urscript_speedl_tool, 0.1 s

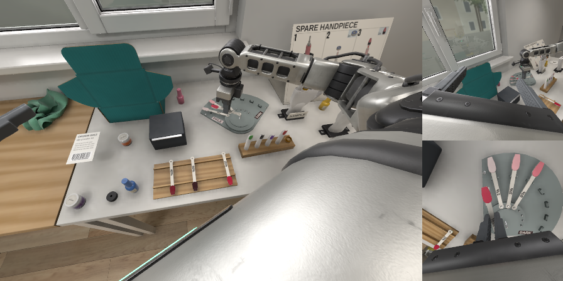R 60 448 448, 0 100 -1, 40 1 92, 9. L -314 146 182, 41 7 91, 83 38 -41, 110. Base. Head -33 56. Camera 525, 0 83 56, 100 0 0

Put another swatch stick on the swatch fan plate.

speedl(in_tool([0.053, 0.181, 0.001, 0.02, 0.01, 1.49]), a=5) # right
rq_move(255) # right
speedl(in_tool([0.000, 0.000, 0.000, 0.00, 0.00, 0.00]), a=5) # left
rq_move(0) # left
set_base([0.000, 0.000, 0.00])
set_head([0.00, 0.00])
